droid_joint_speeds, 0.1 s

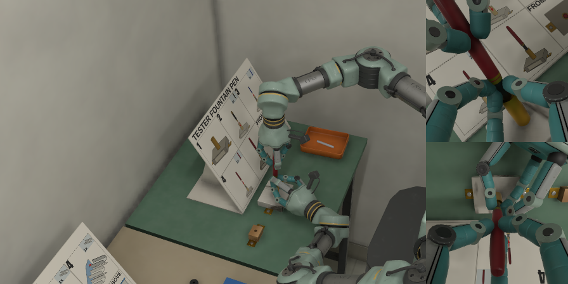R joints 95 32 -98 83 -117 102 135, 570 -195 971, 0 1 -100, 44 90 1, 9, tips 0 -12 146, 13 3 145, -8 9 145. L joints 53 -2 -101 81 -18 -82 -142, 567 -187 903, 92 -39 0, -39 -92 0, 4, tips 0 15 145, 6 -6 145, -4 -5 143. Torso joints 387. Base. Camera 14 921 2166, 42 -62 -66, -86 -49 -9

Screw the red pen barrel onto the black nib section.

[0.00, 0.00, 0.00, 0.00, 0.00, 0.00, 0.00, 1.00, 0.000, 0.000, 0.000, -0.004, 0.013, 0.006, -0.001, -0.014, 0.001, 0.00, 0.00, 0.00, 0.00, 0.00, 0.00, 0.00, 0.82, 0.000, 0.000, 0.000, 0.000, 0.000, 0.000, 0.000, 0.000, 0.000, 0.000, 0.000, 0.000, 0.00]
